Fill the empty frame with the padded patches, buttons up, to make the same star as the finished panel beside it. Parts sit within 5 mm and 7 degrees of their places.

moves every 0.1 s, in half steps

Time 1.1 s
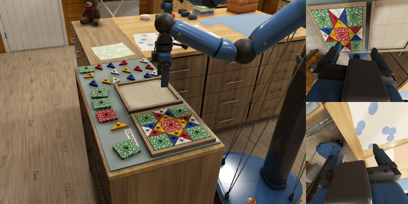C532 R526640710500600500488500599094e584590655 L512639504500600500488500599094e588604500

hold
R500506500 L500506500
R500518500e500518500 L500518500e500518500
R500532500e500536500 L502532500e500536500
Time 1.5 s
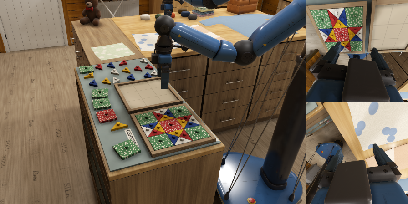C532 R526643710500600500488500599094e584591655 L512642504500600500488500599094e588605500

R500538498e500544500 L500538500e500544500
R500530500e500534500 L498530500e498534500
R500516500e500518500 L500516500e500518500
hold
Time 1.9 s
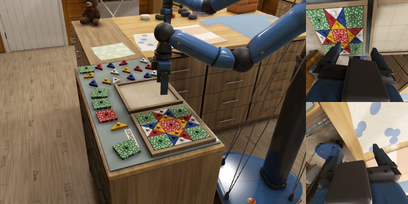C532 R526649710500600500488500599094e584598655 L512647504500600500488500599094e588613500

hold
hold
hold
hold
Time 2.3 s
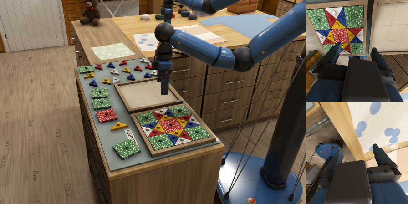C532 R526648710500600500488500599094e584598655 L512647504500600500488500599094e588612500

B502497505
B507491514
B513483526
B518476537
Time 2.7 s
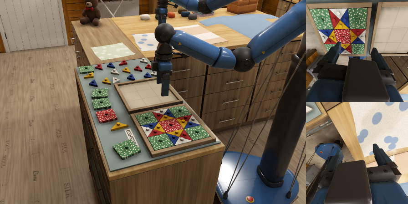C532 R514648706500600500482500598094e577598655 L512647499500600500482500598094e587612500

B523469547
B527465554
B531462560
B533460564
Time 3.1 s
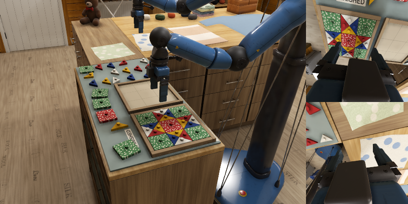C532 R474649692500600500465500594094e547598652 L507647488500600500465500594094e583612501

B533459566
B533460566
B531461563
B528464557
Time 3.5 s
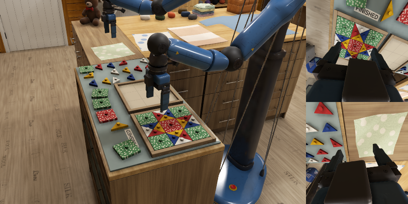C532 R437649669500600500449500586094e512598642 L506647474500600500449500586094e578612501

B525468551
B521474542
B515480532
B510487521
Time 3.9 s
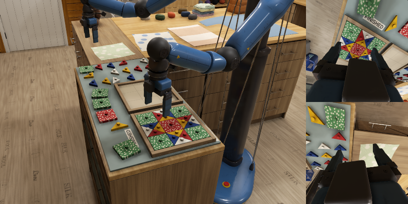C532 R410649647501600500438500578094e490598631 L506648464500600500438500578094e574612500

B504494510
hold
hold
hold
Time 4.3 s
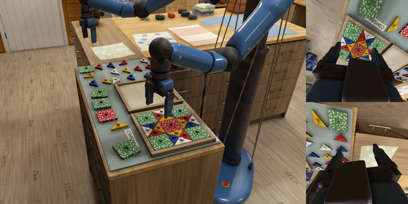C532 R410648645500600500437500578094e488598630 L508647463500600500437500578094e574612500

hold
hold
R499502492500500500460
R506500479500500500460
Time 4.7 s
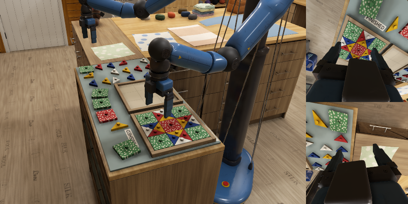C532 R410649644500600500437500578094e488599630 L507647463500600500437500578094e574612500

R517500448500500500460
R526498419
R529502397500502500500
R529506385500502500460
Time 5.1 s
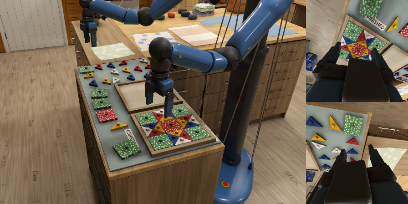C532 R414649629500600500438500578069e492606621 L507647463500600500437500578094e574612500

R532512382500502498460
R532514384498502498469
R532516384
R534518384
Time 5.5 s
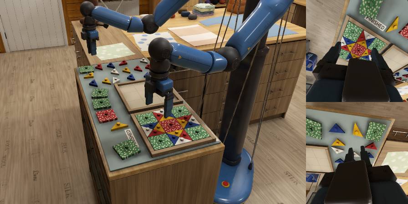C532 R422653599500600500438500579023e498613609 L507647463500600500437500578094e574612500

R534520384500502500500
R532522384
R532524384
R532528384
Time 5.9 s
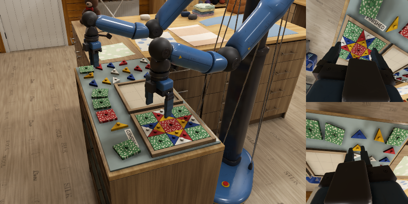C532 R429658573500600501439500579023e503615598 L507647463500600500437500578094e574612500

R532532384498502500500
R532534384
R532536384
R532536384500502500500
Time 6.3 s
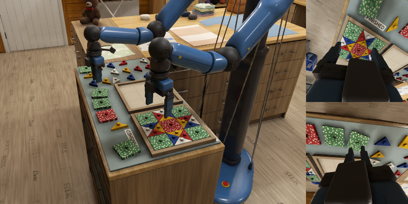C532 R436666547501600500440500580023e506614586 L507647463500600500437500578094e574612500

R531536390
R527536401
R518526428
R511514457
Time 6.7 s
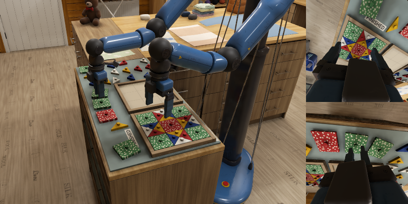C532 R441672529501600501441500580023e506607575 L507647463500600500437500578094e574612500

R505506483
hold
hold
hold
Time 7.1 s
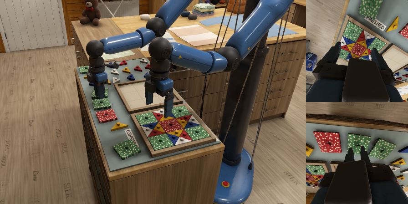C532 R442673527501600500441500580023e506606574 L507647463500600500437500578094e574612500

hold
hold
hold
hold
R502498502
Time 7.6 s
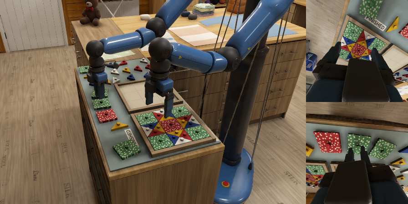C532 R442673527501600500441500580023e506606574 L507647463500600500437500578094e574612500

hold
hold
hold
R504516503
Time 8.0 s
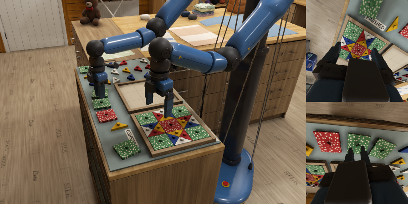C532 R442674527500600500441500580023e506607574 L507647463500600500437500578094e574612500

R505532507500500502500
R503536507
R501530504
R502518502
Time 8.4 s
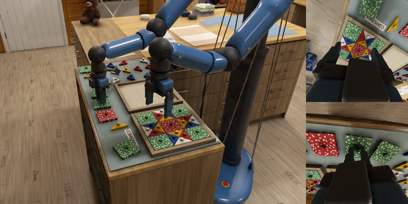C532 R443681528500600500441500580023e506607574 L507647463500600500437500578094e574612500

R502510500
R502506500
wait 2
R500498500500500500477
hold
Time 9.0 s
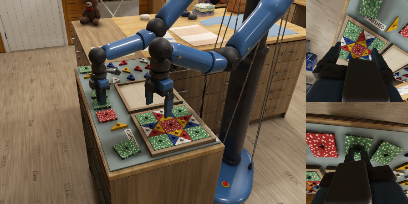C532 R443682528500600500441500580023e506607574 L507647463500600500437500578094e574612500

hold
hold
hold
hold
R500496500
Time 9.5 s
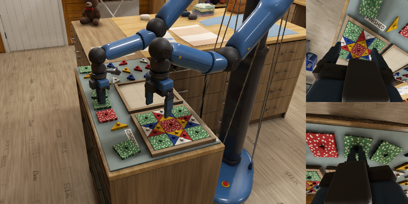C532 R443682528500600500441500580012e506607574 L507647463500600500437500578094e574612500

R502482500
R504466501
R512460500
R522464500
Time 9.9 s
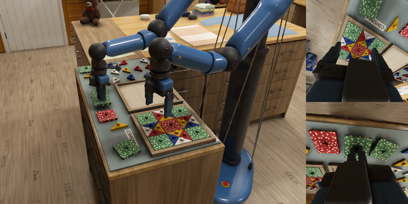C532 R444676528500600500441500580012e508610575 L507647463500600500437500578094e574612500

R553476499500498500500
R584488498
R608498498500496500500
R618500498
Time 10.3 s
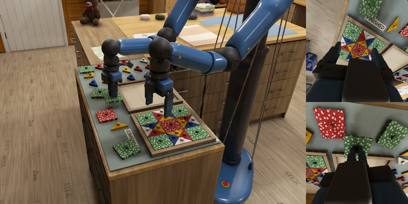C532 R460672527499600500439500579012e521621580 L507647463500600500437500578094e574612500

R616500497500496498500
R606500498500496498500
R577502499
R547502498500498498500
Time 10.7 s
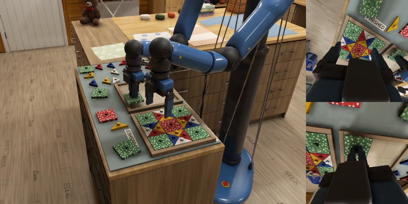C532 R482672527499600500437500578012e535629585 L507647463500600500437500578094e574612500

R520502499
R506500499
R500500500
hold
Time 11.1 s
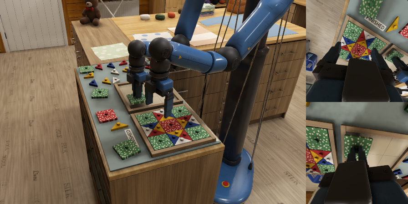C532 R485673527500600500437500578012e536630586 L507647463500600500437500578094e574612500

hold
hold
R500512502
R499524504500498502500
R501524504
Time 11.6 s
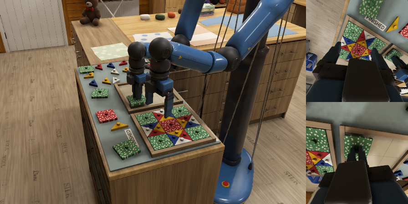C532 R485675527500600500437500577012e537630587 L507647463500600500437500578094e574612500

R500520500
R500516498
R499512496
R499508496
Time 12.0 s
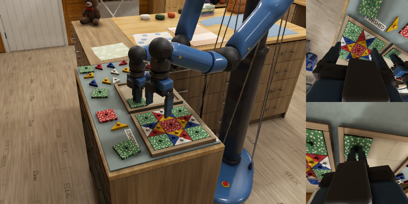C532 R485679527499600500436500577012e537631587 L507647463500600500437500578094e574612500

hold
R500500500
hold
hold
R500500500500500500511
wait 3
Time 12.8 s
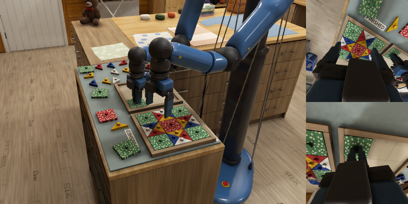C532 R485680527499600500436500577013e537630587 L507647463500600500437500578094e574612500

hold
hold
R500492500
R502478500
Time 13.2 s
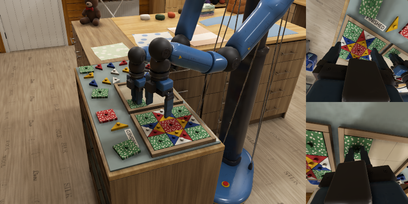C532 R484679527499600500436500577023e537630587 L507647463500600500437500578094e574612500

R497470504
R492470511500502502500
R474476532500506502500
R452488559500510500500
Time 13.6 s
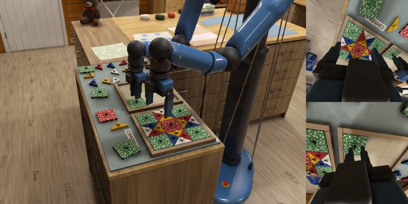C532 R482673530498600500438499578023e536630588 L507647463500600500437500578094e574612500

R432494582500514500500
R419498596500516502500
R414500603500516502500
R413500605500518502500
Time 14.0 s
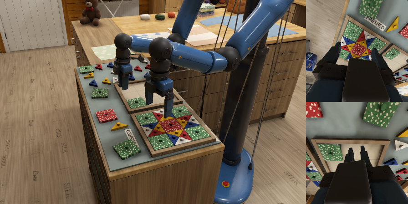C532 R465673550498600499447500585023e531631594 L507647463500600500437500578094e574612500

R414500603500518502500
R414500603500516502500
R414498601499516504500
R414498603499518504500
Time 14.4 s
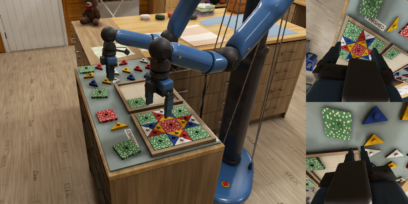C532 R446673573496600498459500591023e522628601 L507647463500600500437500578094e574612500

R412500603500518502500
R412500603500518502500
R412498603499518504500
R414498601501518504500
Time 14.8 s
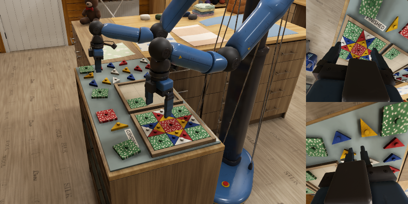C532 R426673596495600498472501596023e508621608 L507647463500600500437500578094e574612500

R417498598502516502500
R419498594500516502500
R434498576499514504500
R457498550502508502500
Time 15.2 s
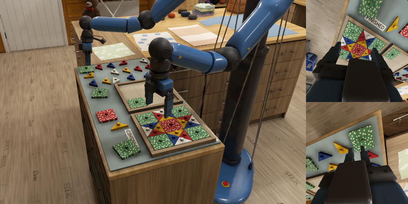C532 R410673616493600498484501599023e493607616 L507647463500600500437500578094e574612500

R476498524502504502500
hold
R498498500
hold
